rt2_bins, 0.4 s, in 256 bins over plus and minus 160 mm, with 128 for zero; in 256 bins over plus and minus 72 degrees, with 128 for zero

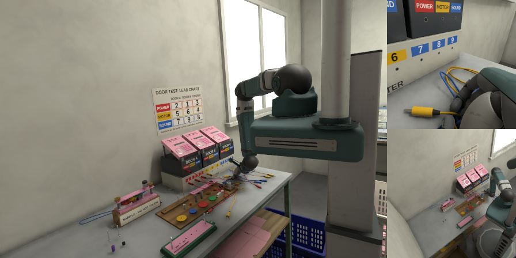R 453 -329 -2, 60 6 -80, 14 -99 3, 2, tips 19 35 105, 18 60 106, 7 44 72. Camera -75 733 527, 58 -79 -18, -81 -57 -10

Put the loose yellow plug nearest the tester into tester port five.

0 138 133 144 127 130 132 250 127 126 129 128 130 130 128 128 127
